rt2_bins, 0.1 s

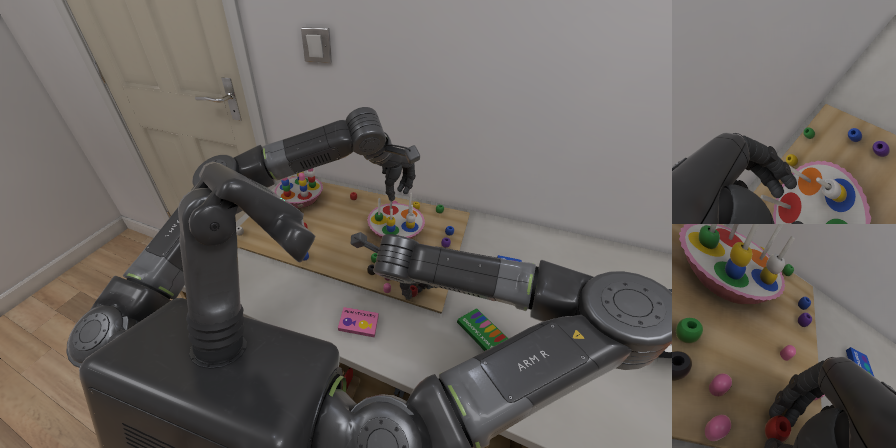R 471 -205 786, 0 0 -100, 93 -37 -1, 16, tips 15 31 124, 24 62 126, 6 62 125, -10 40 61, -21 39 55. L 652 -125 922, 1 0 -100, -91 41 0, 29, tips 15 -25 124, 24 -68 125, 6 -69 125, -9 -40 64, -22 -40 58. Base. Camera -40 -248 1403, 71 30 -64, 34 -94 -7

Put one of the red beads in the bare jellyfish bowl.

0 130 129 137 128 128 128 249 128 127 128 128 129 128 128 128 128 128 128 127 128 128 127 122 146 127 127 128 122 178 128 128 128 128 128 128 128 128 128 128 128 128 129 128 129 128 128 128
